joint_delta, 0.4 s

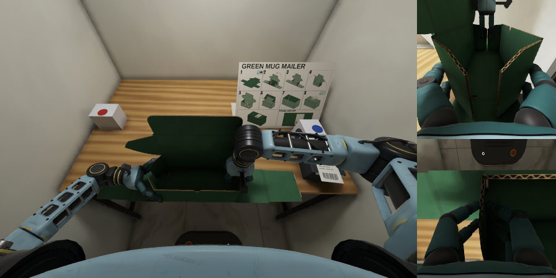R joints 64 42 -86 125 66 -90 -6, 335 -98 856, 0 0 -100, 1 100 0, 8, tips 19 -16 131, 19 8 131, -19 8 131, -19 -17 131. L joints -11 49 -17 94 132 -73 -19, 336 166 840, 0 -99 -14, -100 0 0, 112, tips 19 74 125, 19 -73 126, -19 -73 126, -19 74 126. Torso joints 695. Base. Head 0 54. Camera 125 1 1386, 58 0 -81, 0 -100 0

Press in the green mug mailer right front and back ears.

R500500500500500500500492t500530483i500461469m500461468r500542471 L500500499500499500500500t500503499i500497498m500498500r500499501 B500500500 E501500
